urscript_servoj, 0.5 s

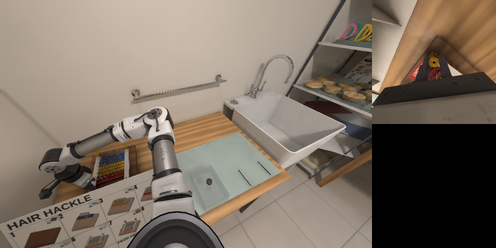R joints 3 96 -101 106 92 -77 -48, 557 370 827, 0 1 -100, 49 87 1, 24. Torso joints 617. Base. Camera 253 -15 1416, 74 -14 -66, -18 -98 0
servoj([0.0470, 1.6742, -1.7701, 1.8551, 1.6132, -1.3455, -0.8418])
rq_move(199)
set_torso([0.617])
set_base([0.000, 0.000, 0.0000])

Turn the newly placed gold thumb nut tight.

servoj([0.0445, 1.7004, -1.7891, 1.8571, 1.6336, -1.3193, 0.3304])
rq_move(255)
set_torso([0.616])
